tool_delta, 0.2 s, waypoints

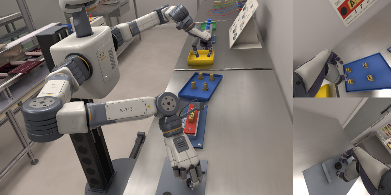R 45 573 493, 0 100 0, 33 0 -94, 35, tips 15 21 125, 23 71 126, 7 72 125, -10 40 66, -22 39 60. L 208 451 1104, 0 100 0, -96 0 27, 22, tips 15 -21 124, 15 -73 125, 6 -43 74, -10 -40 66, -21 -39 60. Base. Camera 612, -7 51 86, 99 14 0

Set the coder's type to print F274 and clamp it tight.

R502503514500500500490t500505500i500493500m500495500r500500500l500500500 L500500500500500499499t500501500i500500499m500500500r500500499l500500499 B500500500
